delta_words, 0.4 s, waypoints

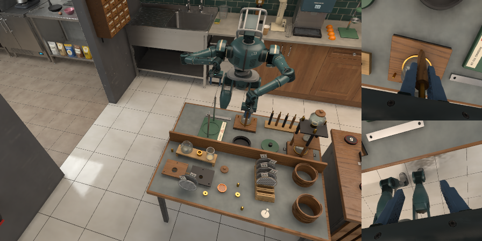R 231 1223 1573, 0 100 0, -95 0 30, 65. L 457 1331 1280, 0 100 -2, -96 1 29, 18. Base. Camera 1480, -4 73 69, 100 5 0

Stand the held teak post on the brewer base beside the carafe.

L down 13 near 1 close 18 B500500500
